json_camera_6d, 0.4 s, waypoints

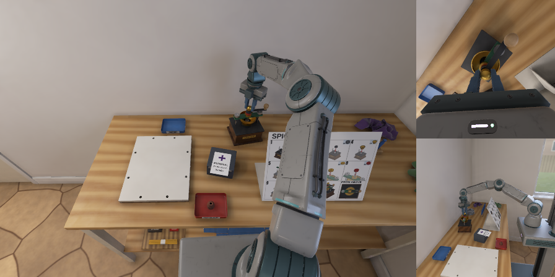R 197 -149 941, 0 66 75, 77 48 -42, 23. Base. Head -3 49. Camera 801, 0 -66 -75
{"arm": {"position": [0.197, -0.149, 0.941], "rotation": [0.636, -0.579, 0.511, 0.772, 0.477, -0.420], "gripper": 0.023}, "base": [0.000, 0.000, 0.000], "head": [-0.051, 0.849]}

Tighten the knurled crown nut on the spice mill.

{"arm": {"position": [0.197, -0.149, 0.942], "rotation": [0.973, -0.175, 0.153, 0.233, 0.731, -0.642], "gripper": 0.000}, "base": [0.000, 0.000, 0.000], "head": [-0.051, 0.849]}
